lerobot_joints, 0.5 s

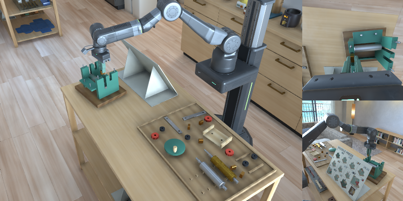R joints 13 64 34 0 82 -22, 743 -228 198, 0 0 -100, 16 -99 0, 11. Torso joints 491. Base. Camera 1235 1060 1073, -41 -66 -63, -85 53 0
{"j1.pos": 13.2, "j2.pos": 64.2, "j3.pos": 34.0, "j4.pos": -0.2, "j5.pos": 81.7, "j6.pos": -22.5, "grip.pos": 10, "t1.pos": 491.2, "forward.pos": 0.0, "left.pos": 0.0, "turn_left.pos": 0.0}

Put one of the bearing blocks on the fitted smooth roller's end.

{"j1.pos": 13.2, "j2.pos": 64.3, "j3.pos": 34.7, "j4.pos": -0.1, "j5.pos": 80.7, "j6.pos": -22.2, "grip.pos": 0, "t1.pos": 491.2, "forward.pos": 0.0, "left.pos": -0.1, "turn_left.pos": 0.0}
